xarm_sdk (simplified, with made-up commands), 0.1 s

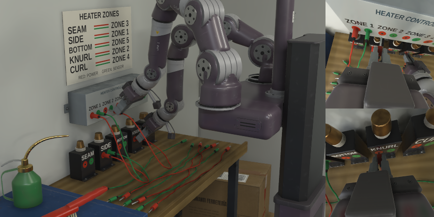R 554 -126 70, 70 3 -72, 4 -100 0, 13. L 517 62 238, 70 2 -72, 3 -100 -1, 13. Base. Camera -485 1351 680, 52 -82 -26, -85 -53 -1
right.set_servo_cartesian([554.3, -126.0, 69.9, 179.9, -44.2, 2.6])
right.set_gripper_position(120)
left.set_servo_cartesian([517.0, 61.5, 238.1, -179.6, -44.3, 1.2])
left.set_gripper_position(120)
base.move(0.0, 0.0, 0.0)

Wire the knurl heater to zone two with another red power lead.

right.set_servo_cartesian([564.5, -125.4, 72.0, 180.0, -44.8, 2.6])
right.set_gripper_position(0)
left.set_servo_cartesian([517.5, 61.6, 237.7, -179.6, -44.2, 1.2])
left.set_gripper_position(0)
